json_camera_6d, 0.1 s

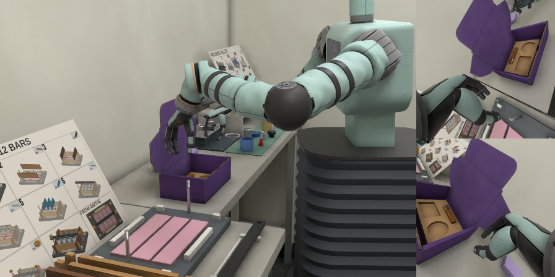R 15 -5 1592, -8 100 6, -99 -8 -8, 10, tips 13 23 104, 13 56 105, 6 37 61. L -67 30 1233, 9 99 10, 71 0 -70, 38, tips 13 -14 105, 18 -64 106, 3 -65 106. Base. Camera 1335, -1 -96 -26
{"right": {"position": [0.015, -0.005, 1.592], "rotation": [0.071, 0.062, -0.996, -0.994, -0.076, -0.076], "gripper": 0.010, "thumb": [0.013, 0.023, 0.104], "index": [0.013, 0.056, 0.105], "middle": [0.006, 0.037, 0.061]}, "left": {"position": [-0.067, 0.030, 1.233], "rotation": [0.696, -0.131, 0.706, 0.713, 0.003, -0.702], "gripper": 0.038, "thumb": [0.013, -0.014, 0.105], "index": [0.018, -0.064, 0.106], "middle": [0.003, -0.065, 0.106]}, "base": [0.000, 0.000, 0.000]}

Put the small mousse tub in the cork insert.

{"right": {"position": [0.004, -0.011, 1.640], "rotation": [0.254, 0.091, -0.963, -0.967, -0.003, -0.255], "gripper": 0.010, "thumb": [0.013, 0.023, 0.104], "index": [0.013, 0.055, 0.105], "middle": [0.005, 0.036, 0.062]}, "left": {"position": [-0.067, 0.030, 1.234], "rotation": [0.696, -0.131, 0.706, 0.713, 0.002, -0.701], "gripper": 0.039, "thumb": [0.013, -0.013, 0.105], "index": [0.018, -0.064, 0.106], "middle": [0.003, -0.065, 0.106]}, "base": [0.000, 0.000, 0.000]}
